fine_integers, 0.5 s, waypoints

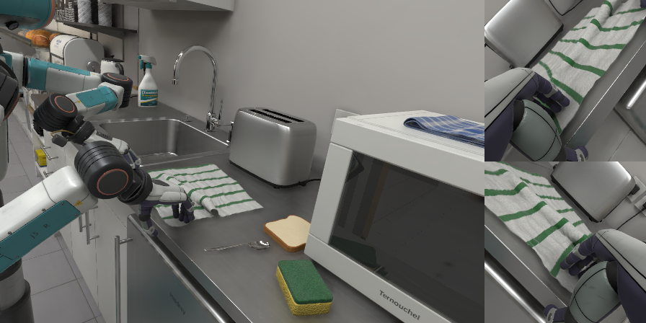R 331 -402 916, 21 6 -98, 94 28 22, 52, tips 15 14 122, 21 81 123, 4 81 123, -12 81 120, -28 83 106. L 309 -149 916, 19 -6 -98, -94 29 -20, 58, tips 15 -11 122, 21 -84 123, 4 -84 123, -12 -85 120, -28 -85 106. Camera 83 -933 1289, 59 73 -35, 80 -59 13
33074,-40207,91648,17927,24006,2655,5204,1467,1408,12185,2110,8090,12295,405,8134,12265,-1231,8150,11956,-2778,8266,10578,30919,-14886,91649,-17853,24249,-2502,5791,1469,-1113,12209,2109,-8381,12297,409,-8428,12269,-1232,-8462,11964,-2793,-8516,10552

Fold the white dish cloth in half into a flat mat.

32422,-40135,91423,17744,23736,3210,4232,1488,1863,12172,2110,7534,12296,399,7703,12274,-1230,7413,11960,-2785,7625,10782,30326,-15136,91460,-17683,23954,-3001,4639,1509,-1599,12179,2102,-7667,12292,406,-7886,12271,-1229,-7732,11965,-2792,-7911,10702
